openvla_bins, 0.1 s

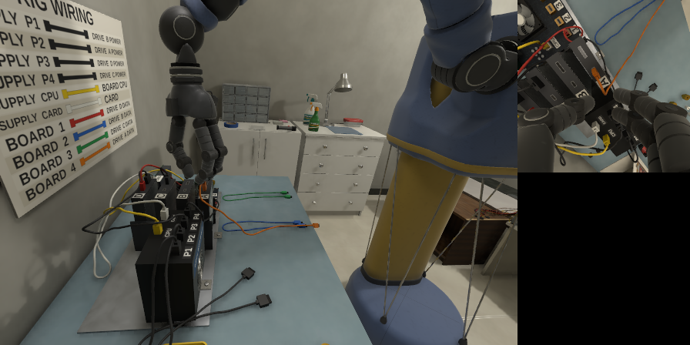R -135 -3 502, 1 94 34, 86 17 -48, 25, tips 0 -24 177, 15 23 178, -15 23 178. Base. Camera 1231, 7 -91 -41

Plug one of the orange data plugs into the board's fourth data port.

128 134 132 129 127 126 34 128 127 129 128 129 129 128 129 129 128 128 128
